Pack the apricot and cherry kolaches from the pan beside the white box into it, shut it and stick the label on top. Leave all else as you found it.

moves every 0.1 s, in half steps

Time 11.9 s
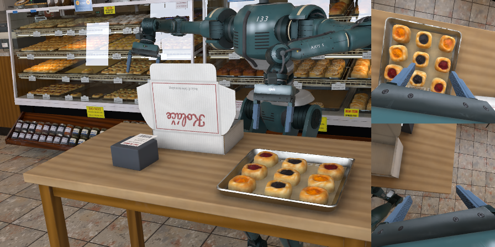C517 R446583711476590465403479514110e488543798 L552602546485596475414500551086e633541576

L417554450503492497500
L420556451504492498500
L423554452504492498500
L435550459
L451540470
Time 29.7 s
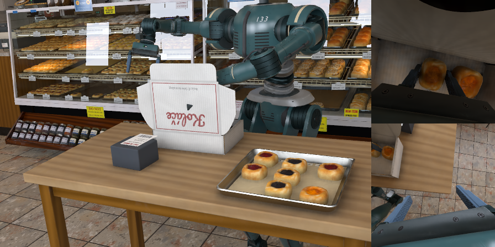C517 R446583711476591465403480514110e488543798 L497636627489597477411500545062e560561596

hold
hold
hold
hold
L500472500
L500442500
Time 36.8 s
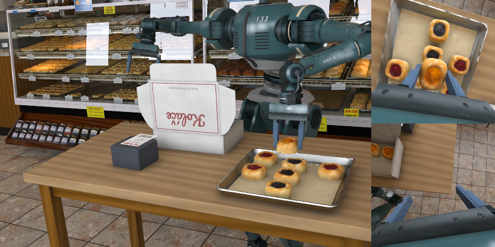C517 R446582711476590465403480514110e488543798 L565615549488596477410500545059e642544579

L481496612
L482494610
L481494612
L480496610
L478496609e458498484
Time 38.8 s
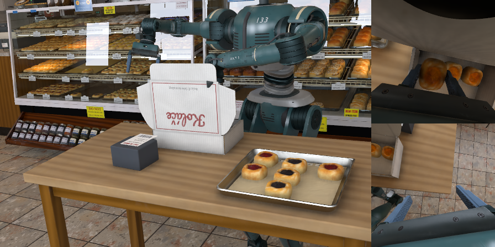C517 R446582711476590465403479514110e488544797 L515615618488596477411500545059e577549582

L497526499
L496556500
L496578500e492538510
L498582501e491540513
L500570500e495532509
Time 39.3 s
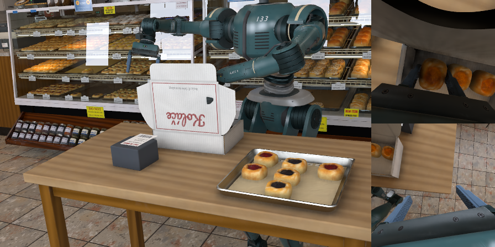C517 R446583711476591465403480514110e488542798 L514631618488597477411500545059e575556584

L503552501
L500526500
L501510502500500500514
hold
hold
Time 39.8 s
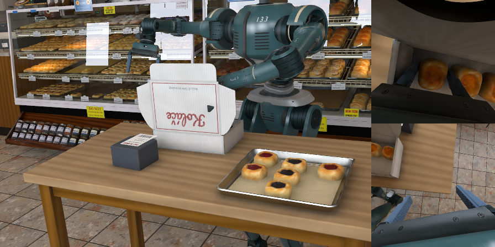C517 R446583711476591465403480514110e488543798 L514636618488596477411500545073e575560585

hold
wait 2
L499474498
L499446498
L499418498
L504410498500500500513
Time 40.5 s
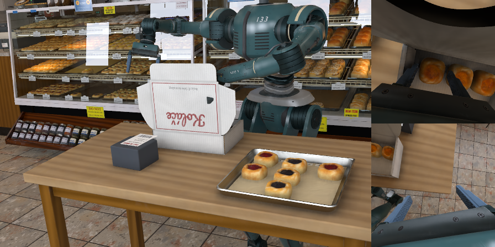C517 R446583711476590465403480514110e488543798 L514626618488596477411500545073e576555583

L524412489e523446483
L548430480
L572460469
L589490463
L596504460
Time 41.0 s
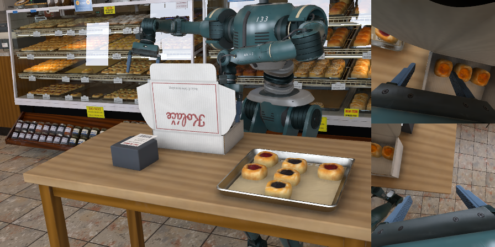C517 R446583711476591465403480514110e488543798 L528612612487596477411499545086e591546576

L595506458
L589506450e611494488
L582510440e613490496
Re500500500 L567514425
L549516416501500497500
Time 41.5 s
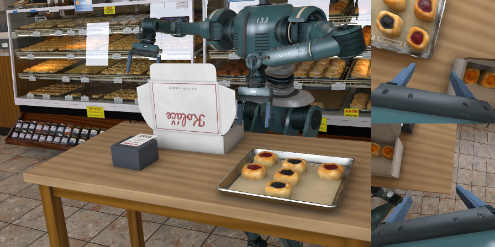C517 R446583711476590465403480514110e488543798 L550614598487596477411499546086e620545574

L526520404
L509524405
L499520417
L497512440
L496506467
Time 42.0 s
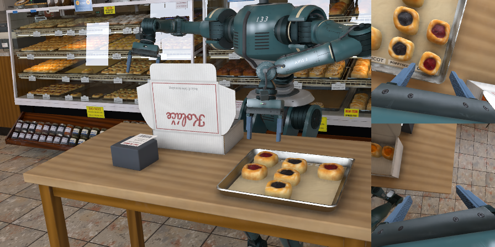C517 R446583711476591465403480514110e488543798 L553619576488597478411500546086e631545575

L497502488
hold
hold
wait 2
L499500503
hold
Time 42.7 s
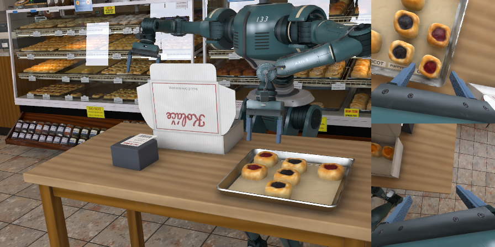C517 R446583711476590465403480514110e488543798 L553619575488597477411500545086e630546575

hold
hold
L504520498500504500500
L507544497500510500500
L506562495500510500500
L505566496500508500500
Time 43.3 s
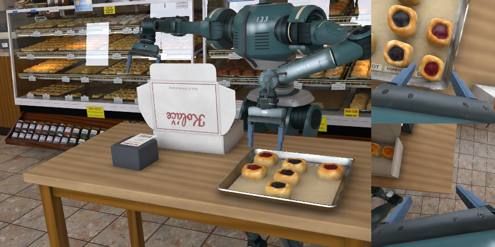C517 R446583711476590465403480514110e488543798 L553627574487597478413500550086e630548575

L502558499
L502542499
L500522500
hold
hold
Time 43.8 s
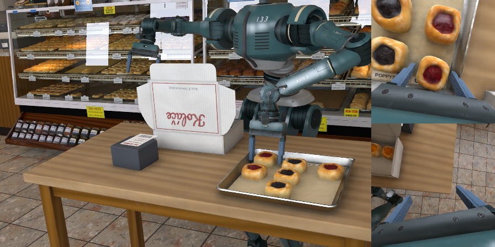C517 R446583711476590465403480514110e488543798 L554636574487597478414500551086e628552575

L500498500500500500472
L500500500
hold
hold
hold
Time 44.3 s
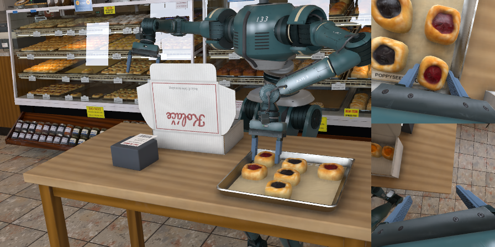C517 R446583711476590465403480514110e488543798 L554636574487597478414500551064e628552575

hold
hold
hold
hold
L500474500
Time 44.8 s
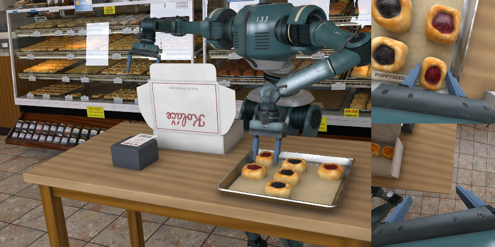C517 R446583711476591465403480514110e488543798 L554636574487597478414500551059e628552575

L501444502
L497420512e518466501
L496412530500498500500
L492426559500496500500
L488450583500494500500
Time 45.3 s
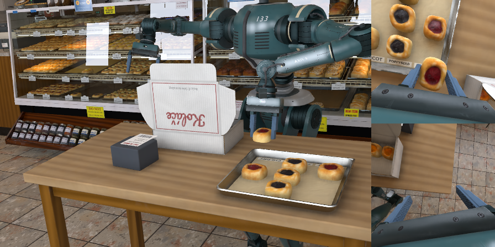C517 R446583711476591465403479514110e488542798 L553617583487597478413500550059e631546576

L475472593500494500500
L464484594500494500500e419498487
L451492593e396502490
L441496587500498500500e385506498
L431500580e380510507
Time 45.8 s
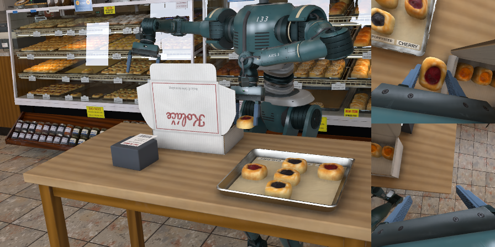C517 R446583711476591465403479514110e488543798 L541614606488596477411500547059e609546573

L424502575e377510519
L422502574e381510528
L422502574e387510537
L423502571e395512544
L423502571e402508550
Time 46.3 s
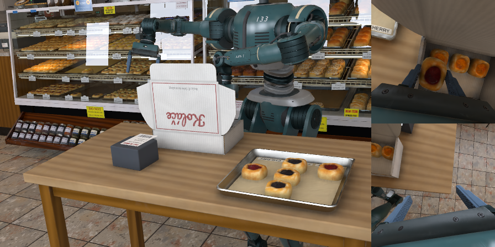C517 R446583711476591465403479514110e488542798 L521614625488597477411500546059e578549581

L423502571500498500500
L423502571
L421502572
L421502572
L423502571501500502500e434506572
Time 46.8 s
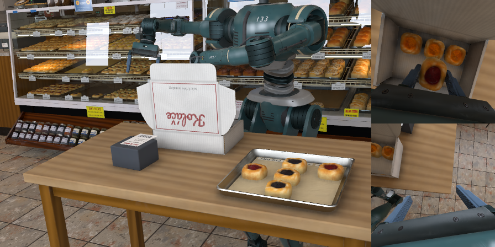C517 R446583711476591465403479514110e488543798 L500615644489597476411501545059e556552598

L425502567e438502577
L436502556
L451502542
L475500522
hold
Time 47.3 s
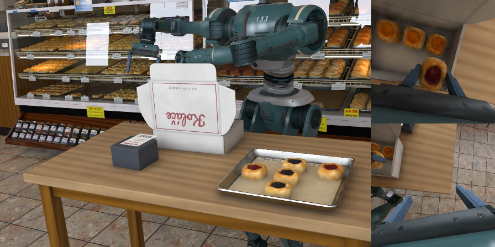C517 R446583711476591465403480514110e488542798 L488615655488597477411500545059e545553613

L499500498
hold
L500504500
L503526501
L503552503
